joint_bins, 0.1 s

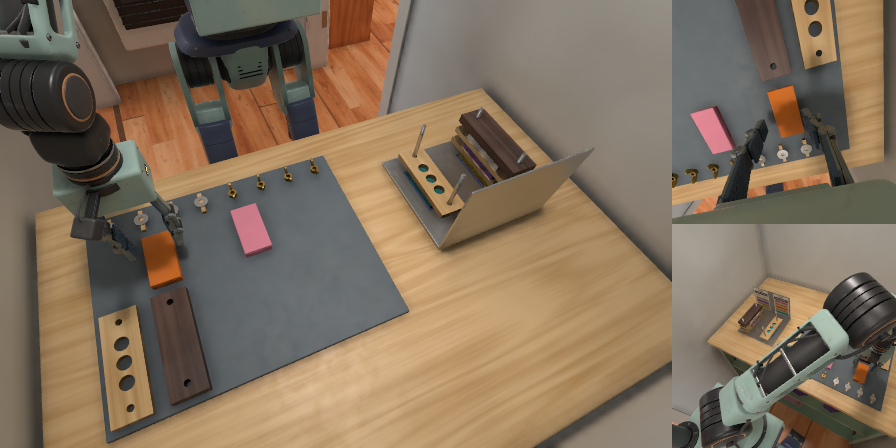R joints 41 48 11 92 -13 41 -23, 485 -293 78, 0 1 -100, -1 -100 -1, 61. Torso joints 411. Base. Camera 863 -169 605, -47 26 -84, 41 91 5

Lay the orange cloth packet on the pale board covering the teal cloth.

128 128 128 128 128 128 128 113 128 128 128 128
